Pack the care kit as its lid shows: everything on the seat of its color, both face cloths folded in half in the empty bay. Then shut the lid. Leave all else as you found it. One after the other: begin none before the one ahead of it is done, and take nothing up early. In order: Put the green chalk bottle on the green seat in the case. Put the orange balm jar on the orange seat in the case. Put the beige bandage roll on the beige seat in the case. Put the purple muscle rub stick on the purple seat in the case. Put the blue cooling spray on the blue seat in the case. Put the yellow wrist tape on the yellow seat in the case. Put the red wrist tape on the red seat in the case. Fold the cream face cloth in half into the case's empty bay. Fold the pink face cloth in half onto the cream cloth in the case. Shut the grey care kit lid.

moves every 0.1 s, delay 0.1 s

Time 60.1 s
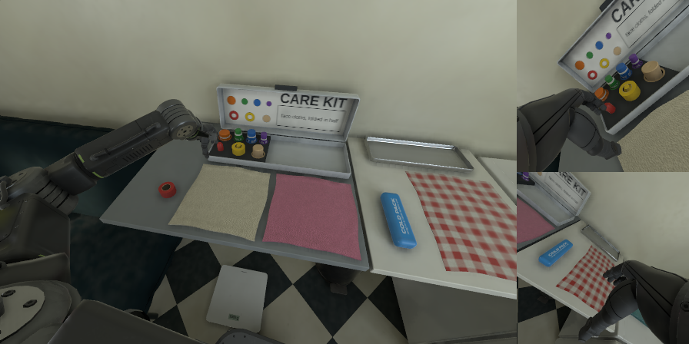C547 R626574272499600500527501596081t513490603i518589604m503590605r489590602l476588586e619562182 L460605378501600507483507402058t512496605i520425606m505425606r492466555l482467550e399574302 E516546

L445502455
L445507456
L448515458
L452525461
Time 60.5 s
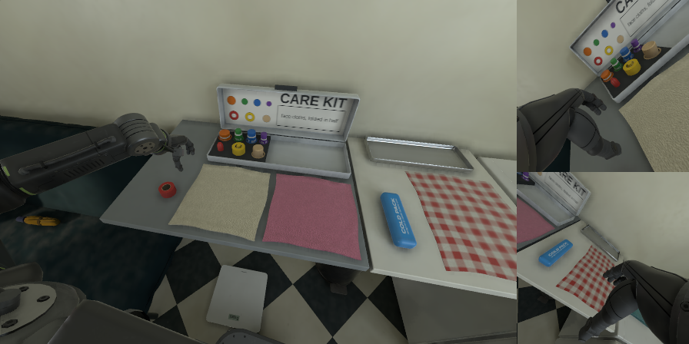C546 R626574272499600500527501596081t513490603i518589604m503590605r489590602l476588586e619562183 L440606362501600507483507402058t512496605i520425606m505425606r492466555l482467550e384563285 E516546

L460530467
L469529474
L479522482
hold
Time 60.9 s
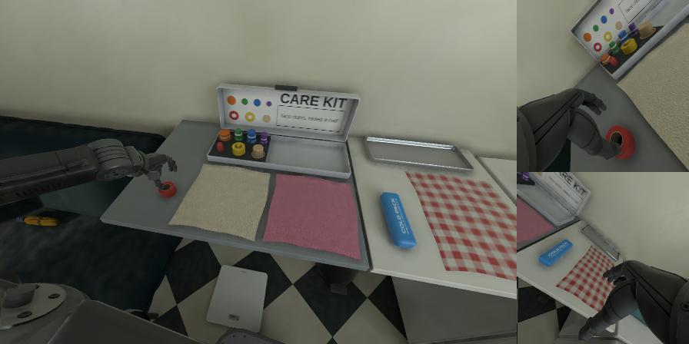C546 R626574272499600500527501596081t513490603i518589604m503590605r489590602l476588586e619562183 L428615352501600507483507402058t512496605i520425606m505425606r492466555l482467550e378551272 E516546

hold
hold
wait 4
L501500500
hold
